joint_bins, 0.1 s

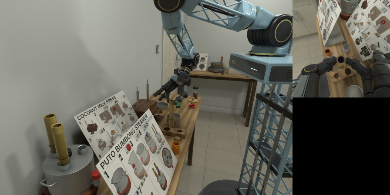R joints -18 70 -53 142 111 92 -85, 479 -64 246, 41 50 -76, 77 -64 -1, 20, tips 0 -24 175, 30 103 173, 0 20 177, -30 102 173. Torso joints 766. Base. Camera 581 897 605, 4 -94 -34, -100 -4 -1

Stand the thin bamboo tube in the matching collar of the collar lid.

120 122 128 126 133 121 140 9 128 128 128 128 128 128 128 128 128 128 127 129 128 128 128 128
